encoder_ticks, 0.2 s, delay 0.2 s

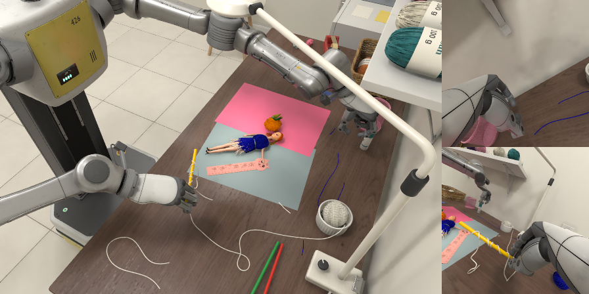R joints 46 72 -62 128 21 -40 82, 620 -186 127, 24 34 -91, 92 23 33, 3, tips 17 41 134, 25 60 135, 7 61 135, -11 56 132. L joints 78 27 -62 36 55 -55 38, 932 248 116, 5 1 -100, -99 -13 -5, 8, tips 17 -33 122, 18 -69 124, 7 -47 80, -11 -43 71. Torso joints 606. Camera 904 -530 833, -31 58 -76, 88 48 0
2572,2871,1338,3507,2288,1589,2982,3,17,41,134,25,60,135,7,61,135,-11,56,132,2934,2358,1341,2460,2670,1427,2482,8,17,-33,122,18,-69,124,7,-47,80,-11,-43,71,606

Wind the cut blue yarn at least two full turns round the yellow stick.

2616,2895,1336,3526,2337,1578,2979,0,12,55,129,24,52,132,6,55,132,-11,56,132,2945,2365,1314,2465,2694,1429,2488,8,17,-33,122,18,-68,124,7,-47,80,-11,-44,71,578
